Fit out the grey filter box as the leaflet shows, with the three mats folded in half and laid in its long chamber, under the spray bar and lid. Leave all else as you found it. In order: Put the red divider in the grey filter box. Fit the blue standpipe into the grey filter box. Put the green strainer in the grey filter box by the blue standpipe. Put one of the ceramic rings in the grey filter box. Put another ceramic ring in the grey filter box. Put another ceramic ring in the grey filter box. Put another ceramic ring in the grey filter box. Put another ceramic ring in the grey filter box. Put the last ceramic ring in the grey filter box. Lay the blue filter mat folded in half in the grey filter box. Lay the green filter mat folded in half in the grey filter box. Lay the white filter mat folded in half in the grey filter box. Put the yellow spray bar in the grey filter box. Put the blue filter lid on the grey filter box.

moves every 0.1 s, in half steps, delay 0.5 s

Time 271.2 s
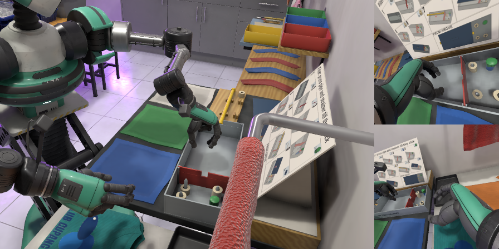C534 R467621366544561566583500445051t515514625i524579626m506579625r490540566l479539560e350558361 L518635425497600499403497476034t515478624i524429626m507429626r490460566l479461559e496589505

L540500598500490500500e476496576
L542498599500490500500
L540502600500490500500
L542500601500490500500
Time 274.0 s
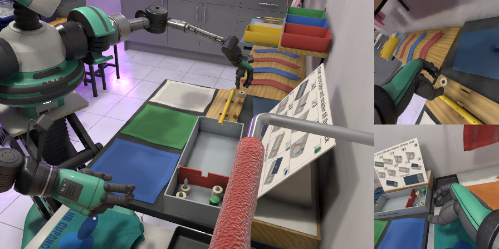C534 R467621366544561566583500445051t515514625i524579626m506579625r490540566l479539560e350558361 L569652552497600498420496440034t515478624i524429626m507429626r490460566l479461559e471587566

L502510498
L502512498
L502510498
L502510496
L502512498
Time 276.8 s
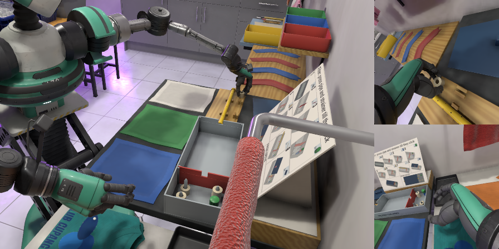C534 R467621366544561566583500445051t515514625i524579626m506579625r490540566l479539560e350558361 L570660551497600498420496440022t515473625i524437626m506435625r490460566l479461559e473588564

Lt501486496i498508498r500500497l500500498
Lr500500497l500500498
Lt501485496l500500498
Lr500499498l500499498
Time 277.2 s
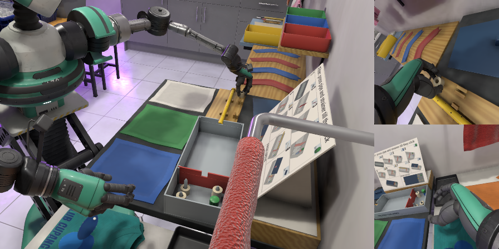C534 R467621366544561566583500445051t515514625i524579626m506579625r490540566l479539560e350558361 L570660551497600498420496440019t515470624i524437625m506435625r490460563l479461557e473588564

Ll500499498
hold
Lr499499499l500499499
hold
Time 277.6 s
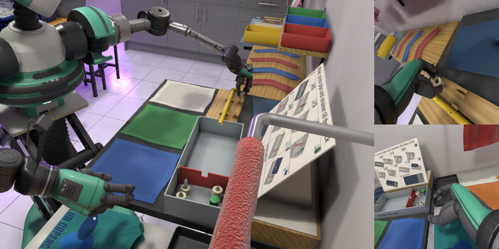C534 R467621366544561566583500445051t515514625i524579626m506579625r490540566l479539560e350558361 L570660551497600498420496440019t515471624i523437625m506436625r490460560l479461554e473588564

hold
L500478500r500499499l500499499
L500454500
L500424500
Re500498500 L498408498e487498511
L493410487500504500500
L487428469498508500500
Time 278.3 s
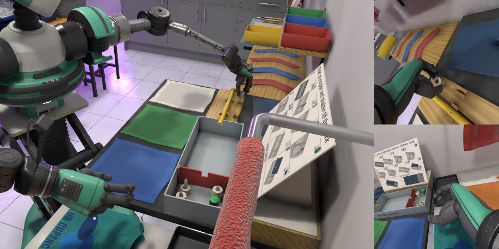C534 R467621366544561566583500445051t515514625i524579626m506579625r490540566l479539560e350558361 L570660551497600498420496440019t515471624i523437625m506436625r490459557l478459551e473588564

L475456445500514500500
L468478422500520500500
L461492410500522500500
L459498406500524502500
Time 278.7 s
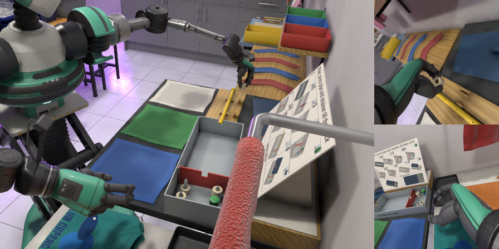C534 R467620366544561566583499445051t515514625i524579626m506579625r490540566l479539560e350558361 L570644550497600498420496440019t515471624i523437625m506436625r490458556l478458551e471587567

L457498403500524502500
L458500401500524502500
L459500404500524500500
L459500404500524500500
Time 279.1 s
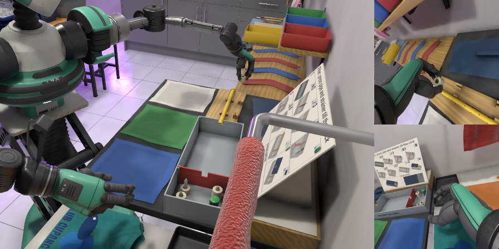C534 R467621366544561566583500445051t515514625i524579626m506579625r490540566l479539560e350558361 L564636538497600498414497450019t515471624i523437625m506436625r490458556l478458551e469586568

L457498403498524500500
L457498403498524502500t500485496r500499500
L459498404500524502500
L459500404500524500500
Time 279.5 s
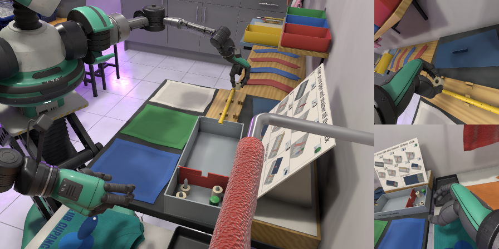C534 R467621366544561566583500445051t515514625i524579626m506579625r490540566l479539560e350558361 L557636521497600499407496463019t515471624i523437625m506436625r490458556l478458551e470586567

L459500404500524500500
L457498403500524500500
L457498403498524500500
L457498403498524500500e535500455
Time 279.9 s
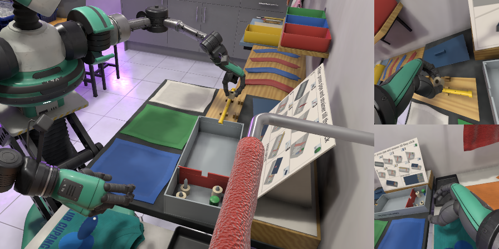C534 R467621366544561566583500445051t515514625i524579626m506579625r490540566l479539560e351558361 L547636499496600499402496481019t514471624i523438625m506436625r490457556l478458551e475586563

L459500404500524502500e535498451
L459498404500524500500e536498443
L457502405500524500500
L457498403498524500500
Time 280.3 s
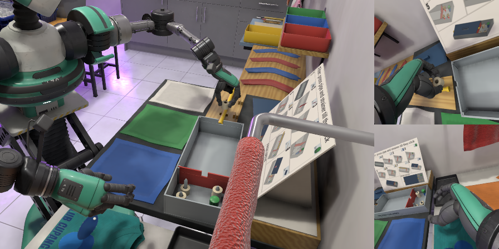C534 R467621366544561566583500445051t515514625i524579626m506579625r490540566l479539560e351558361 L539636479497600500400497498019t514471624i523438625m506436625r490457556l478458551e481588556

L459498404498524500500
L459498404500524500500
L457498403500524500500
L457498403500524500500e519498426
